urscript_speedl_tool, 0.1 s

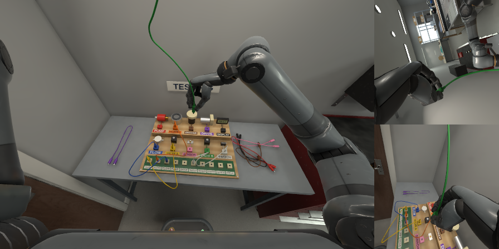R 26 293 348, -25 94 -23, -74 -3 67, 5, tips 17 34 123, 24 58 125, 6 55 124, -13 40 65. L -11 -158 345, 60 42 68, -76 6 64, 6, tips 16 -33 124, 24 -57 125, 6 -56 125, -14 -43 56. Base. Head 0 49. Camera 642, 0 75 66, 100 0 0

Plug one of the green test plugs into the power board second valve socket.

speedl(in_tool([-0.057, -0.052, -0.189, -0.30, -0.11, -0.24]), a=5) # right
rq_move(255) # right
set_thumb([0.003, 0.025, -0.003]) # right
set_index([0.000, 0.000, 0.000]) # right
set_middle([0.000, 0.000, 0.000]) # right
set_ring([0.000, 0.001, -0.016]) # right
speedl(in_tool([0.178, 0.101, -0.017, -0.24, 0.45, -0.51]), a=5) # left
rq_move(255) # left
set_thumb([0.000, 0.000, 0.000]) # left
set_index([0.000, 0.000, 0.000]) # left
set_middle([0.000, 0.000, 0.000]) # left
set_ring([0.000, 0.000, 0.000]) # left
set_base([0.000, 0.000, 0.00])
set_head([0.00, 0.00])
